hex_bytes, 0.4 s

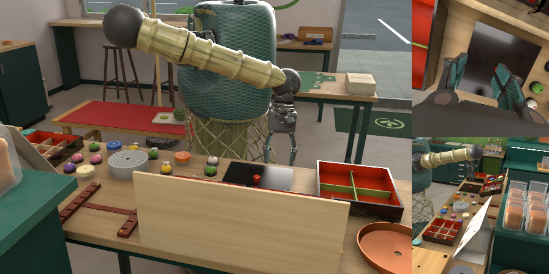R 220 520 969, -5 98 -21, -97 0 25, 62. Base. Camera 1460, -1 42 91, 100 1 0

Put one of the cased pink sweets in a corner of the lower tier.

8FDD5A85C81F78B7DE71C800800800
